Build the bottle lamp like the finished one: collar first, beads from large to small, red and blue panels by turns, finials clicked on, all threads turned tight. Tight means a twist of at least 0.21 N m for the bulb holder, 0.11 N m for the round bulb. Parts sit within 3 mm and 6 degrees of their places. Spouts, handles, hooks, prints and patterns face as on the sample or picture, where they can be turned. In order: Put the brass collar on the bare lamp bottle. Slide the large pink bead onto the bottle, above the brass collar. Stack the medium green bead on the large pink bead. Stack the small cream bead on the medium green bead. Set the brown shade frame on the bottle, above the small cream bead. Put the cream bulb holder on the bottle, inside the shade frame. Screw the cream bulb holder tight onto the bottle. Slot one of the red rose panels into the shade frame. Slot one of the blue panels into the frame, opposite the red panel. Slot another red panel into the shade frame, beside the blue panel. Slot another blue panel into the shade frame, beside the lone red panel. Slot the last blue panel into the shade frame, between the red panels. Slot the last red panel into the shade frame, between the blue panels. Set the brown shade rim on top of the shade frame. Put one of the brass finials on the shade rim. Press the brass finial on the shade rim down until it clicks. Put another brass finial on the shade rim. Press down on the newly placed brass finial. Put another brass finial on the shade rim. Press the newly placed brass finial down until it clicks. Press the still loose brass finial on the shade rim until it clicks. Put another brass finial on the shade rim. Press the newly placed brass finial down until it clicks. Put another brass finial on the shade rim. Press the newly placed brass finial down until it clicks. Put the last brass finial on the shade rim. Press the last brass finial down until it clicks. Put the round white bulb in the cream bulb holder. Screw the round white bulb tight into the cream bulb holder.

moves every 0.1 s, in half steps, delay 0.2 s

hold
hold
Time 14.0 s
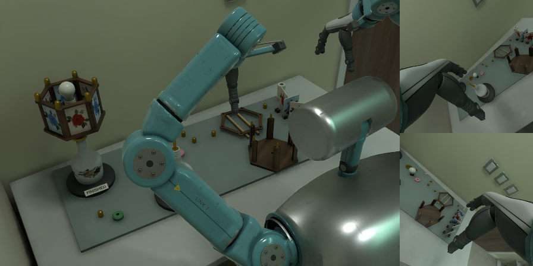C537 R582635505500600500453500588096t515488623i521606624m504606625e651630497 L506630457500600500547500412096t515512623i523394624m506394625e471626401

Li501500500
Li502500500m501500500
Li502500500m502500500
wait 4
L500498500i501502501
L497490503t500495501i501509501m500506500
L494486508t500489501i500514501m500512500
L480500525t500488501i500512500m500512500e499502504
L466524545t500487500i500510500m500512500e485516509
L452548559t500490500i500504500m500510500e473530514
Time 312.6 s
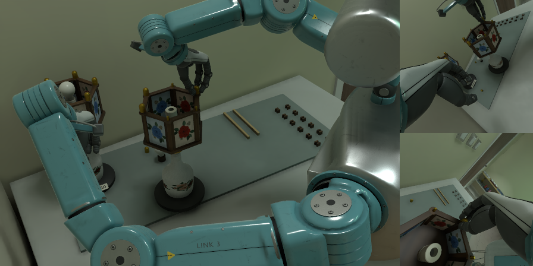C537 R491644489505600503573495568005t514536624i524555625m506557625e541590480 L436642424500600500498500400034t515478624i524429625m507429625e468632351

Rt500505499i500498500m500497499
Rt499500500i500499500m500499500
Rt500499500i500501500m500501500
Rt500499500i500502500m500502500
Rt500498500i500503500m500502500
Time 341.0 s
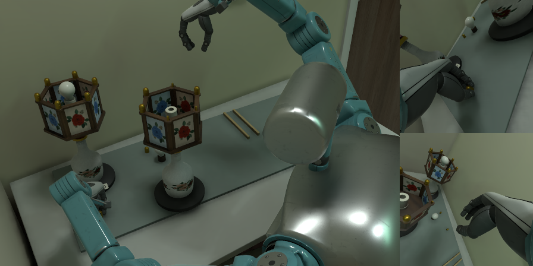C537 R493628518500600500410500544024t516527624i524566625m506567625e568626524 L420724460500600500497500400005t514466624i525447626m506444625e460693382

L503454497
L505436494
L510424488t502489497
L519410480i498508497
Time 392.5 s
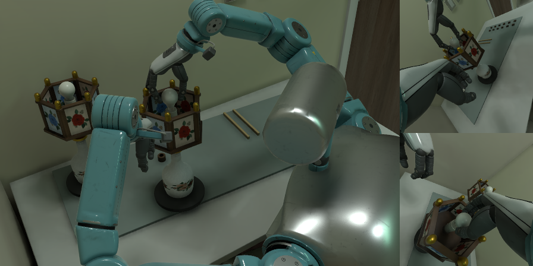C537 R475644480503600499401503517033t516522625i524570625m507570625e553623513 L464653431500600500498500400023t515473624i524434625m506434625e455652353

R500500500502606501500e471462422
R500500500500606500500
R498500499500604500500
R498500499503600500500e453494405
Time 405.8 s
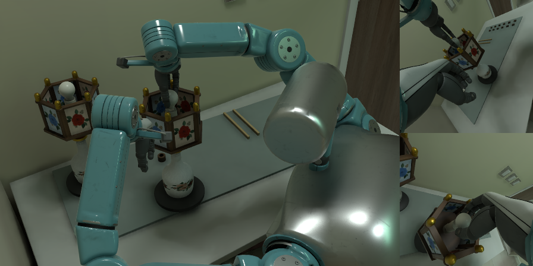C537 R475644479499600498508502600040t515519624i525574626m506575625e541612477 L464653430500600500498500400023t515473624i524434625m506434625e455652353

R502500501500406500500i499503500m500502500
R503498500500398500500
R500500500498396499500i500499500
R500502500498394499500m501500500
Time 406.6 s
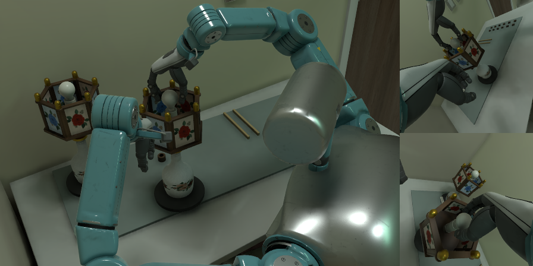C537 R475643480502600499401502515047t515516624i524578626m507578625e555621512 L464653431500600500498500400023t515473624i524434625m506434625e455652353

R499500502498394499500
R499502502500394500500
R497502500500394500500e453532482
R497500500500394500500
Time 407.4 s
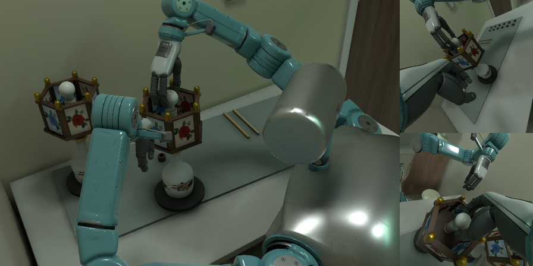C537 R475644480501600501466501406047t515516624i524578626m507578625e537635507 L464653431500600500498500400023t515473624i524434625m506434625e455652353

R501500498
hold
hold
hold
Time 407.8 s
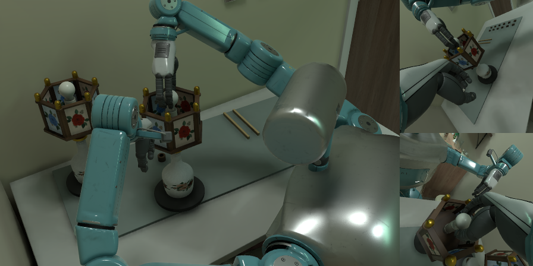C537 R475644480501600502483502402047t515516624i524578626m507578625e533634500 L464653431500600500498500400023t515473624i524434625m506434625e455652353

hold
Rt500503500i500496500m500497500
R499500502502502501500t500505500i500494500m500495500
R499500502502504501500i500494500
R500500500500504500500t500504500i500494500m500495500
R502500501498506499500t500504500i500499499m500495500
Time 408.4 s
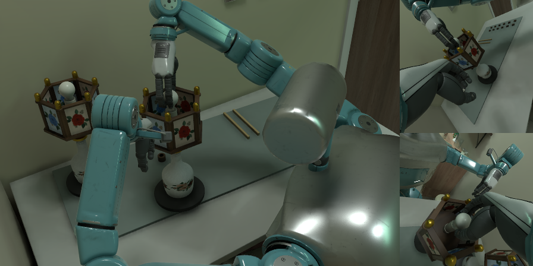C537 R475643480501600502481503402039t515520624i524573626m507574625e533634501 L464653430500600500498500400023t515473624i524434625m506434625e455652353

R502500501500510500500t500501500i500497499m499500500e512496517
R500500503500528500500t501505499i499495499m500499499
R502500501500548500500t501510498i499492499m500496498
R502500501499574502500t502513497i499491498m500494498
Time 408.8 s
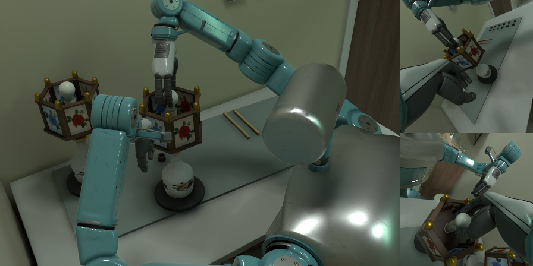C537 R475643480501600502475503403037t515520624i524573625m506573626e536634505 L464653430500600500498500400023t515473624i524434625m506434625e455652353

R502500501499596502500t502512498e568490566
R502500501499606502500t502512498m500494499
R501500498499606502500
R501500498499606502500i498491499e552454503
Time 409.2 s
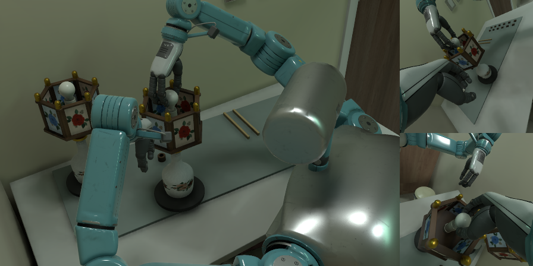C537 R475644480502600502421503439035t515522624i525572625m507572625e548632517 L464653430500600500498500400023t515473624i524434625m506434625e455652353

R501500498499606502500
R501500498500606500500
R501500498500606500500
R501500498502606501500
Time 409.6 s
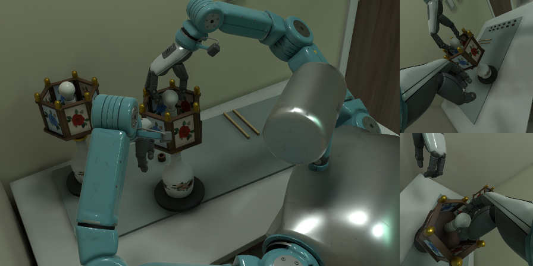C537 R475644480502600499400502501035t514522624i524572626m507572625e556622514 L464653430500600500498500400023t515473624i524434625m506434625e455652353

R500500497502606501500
R500500497502608501500
R500500497502608501500
R500500497502606501500
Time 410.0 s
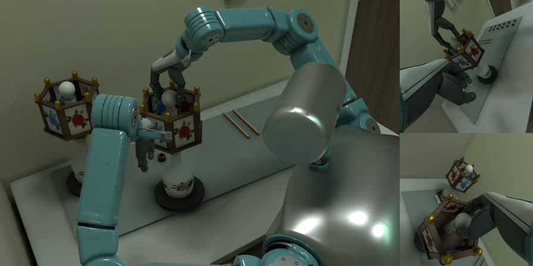C537 R475644480502600498428503570035t514522624i524572626m507572625e551614500 L464653431500600500498500400023t515473624i524434625m506434625e455652353

R498502499501602498500e445506406
R500502497501588498500e459502402
R500500497503568500500e476498406
R500498497502538501500
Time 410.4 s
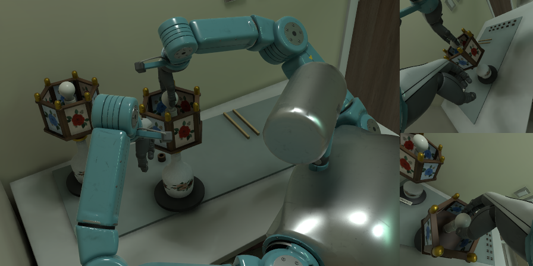C537 R475644480500600497494503600035t514522624i524571626m507572625e541614481 L464653430500600500498500400023t515473624i524434625m506434625e455652353

Rt503513498i499491498
hold
hold
hold
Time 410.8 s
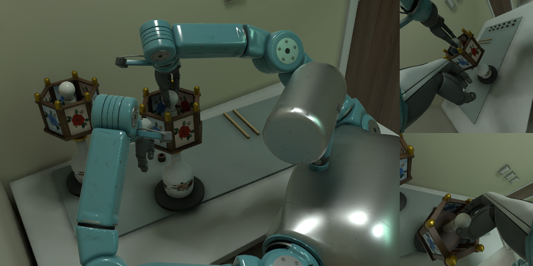C537 R475644480499600498518503598035t514522624i524572626m507572625e539614474 L464653431500600500498500400023t515473624i524434625m506434625e455652353

R498500499t502506499i499495499m500497499
R498500499500498500500t500499500i500499500m500499500
R498500499500494500500i500501500m500501500
R498500499500490500500t500498500i500501500m500502500
R498502499500472500500t500498500i500502500m500502500e513494534
R500502500500450500500t500497500i500502500m500502500e524494563
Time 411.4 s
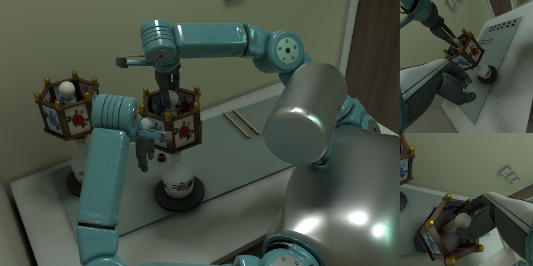C537 R475644480499600498514502599038t514520624i524574626m507574626e540613475 L464653431500600500498500400023t515473624i524434625m506434625e455652353

R502500501500424500500t500496500i500506499m500505499
R502498501500406500500t501497500i499504499m500504499
R503498500499398502500i499502500m500501500
R502500501499396502500
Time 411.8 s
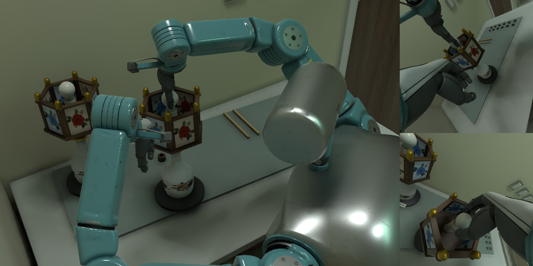C537 R475644480501600498473502596046t514517624i524578626m507578625e547611490 L464653431500600500498500400023t515473624i524434625m506434625e455652353

R500502500500394500500i500499500
R499500502498394499500e516554585
R500500503498396499500
R500502503498396499500
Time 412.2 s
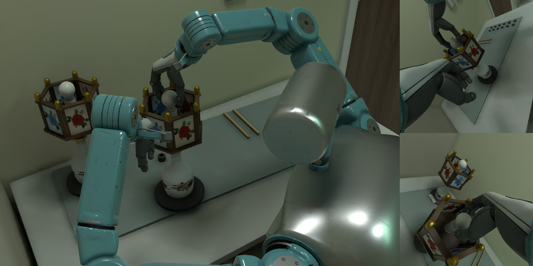C537 R475644480502600499409502542047t515516624i524578626m507578625e555618509 L464653430500600500498500400023t515473624i524434625m506434625e455652353

R500500500500396500500
R499500502500394500500e475548521
R499500502500394500500
R499500502500394500500
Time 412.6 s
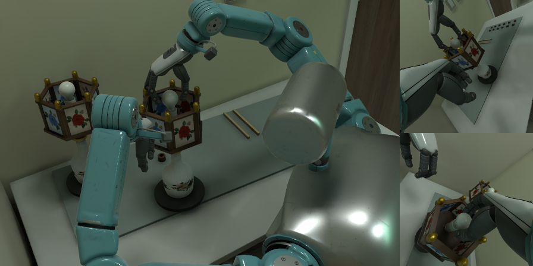C537 R476644480502600500403502477047t515516624i524578626m507578625e552630518 L464653430500600500498500400023t515473624i524434625m506434625e455652353

R497502500500394500500e442520460
R497502500500398500500
R498500499502414501500
R501500498502434501500
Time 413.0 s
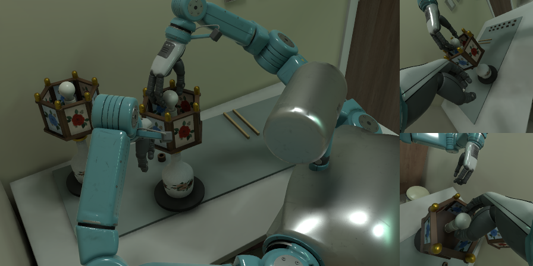C537 R475644480502600501453502412047t515516624i524578626m507578625e540635511 L464653431500600500498500400023t515473624i524434625m506434625e455652353

R501500498503462500500
hold
hold
R500500503500502500500
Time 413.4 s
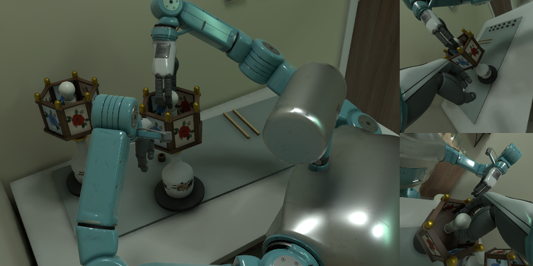C537 R475644480501600502483502402047t515516624i524578626m507578625e533634501 L464653430500600500498500400023t515473624i524434625m506434625e455652353

hold
hold
hold
hold
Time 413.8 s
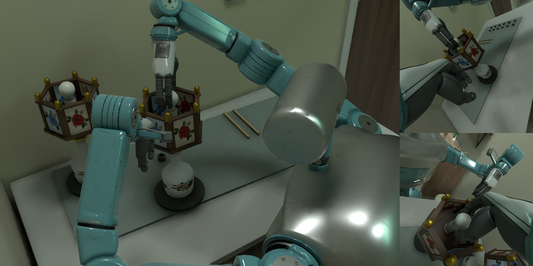C537 R475644480501600502482502402047t515516624i524578626m507578625e534634501 L464653430500600500498500400023t515473624i524434625m506434625e455652353

R500502500
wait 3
Rt500505500i500495500m500495500
R500500500500502500500
Rt500505500i500495500m500495500
R499500502500504500500t500504500i500495500m500495500
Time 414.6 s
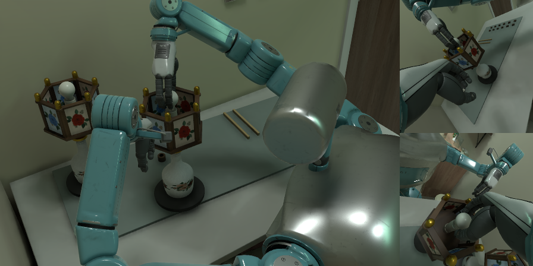C537 R475644480501600502482502402040t515519624i524574626m507574625e534634502 L464653430500600500498500400023t515473624i524434625m506434625e455652353

R499500502500506500500t500501500i500499500m500499500
R502500501500510500500t500505499i500497499m500497499
R502500501500526500500t501510498i499495499m500495498
R499500502500548500500t501513498i499493499m500494498e538504552
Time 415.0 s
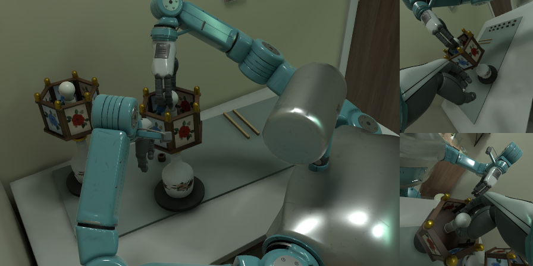C537 R475644480501600502477502403037t515521625i524573626m507573626e535634503 L464653430500600500498500400023t515473624i524434625m506434625e455652353

R500500500500576500500
R502500501500596500500t501513498i499492499m499492498e570486562
R502500501499604502500
R500500500499606502500i499492498
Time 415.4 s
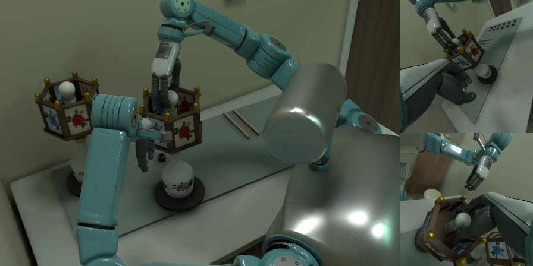C537 R475644480502600502441503420035t515522624i524572626m507572625e545634515 L464653430500600500498500400023t515473624i524434625m506434625e455652353

R500500500499606502500e549456504
R500500500499606502500
R501500498500604500500
R500500500500604500500e506444448
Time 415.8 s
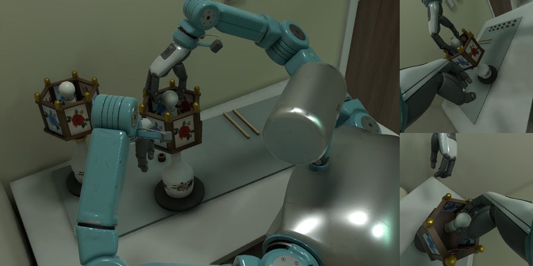C537 R475644480503600500402503483035t515522625i524572625m506572625e555625516 L464653430500600500498500400023t515473624i524434625m506434625e455652353

R500500500502606501500
R500500500502606501500
R498500499500606503500
R498500499500606503500e459476410
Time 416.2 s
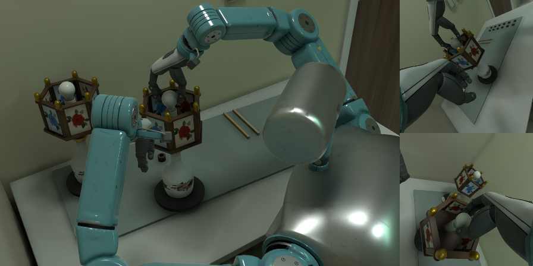C537 R475644480502600498422503563035t515522625i524572625m506571625e553615504 L464653430500600500498500400023t515473624i524434625m506434625e455652353

R498500499502606501500
R498500499502602501500
R498502499500586500500e453512415
R500500500500564500500e472504418
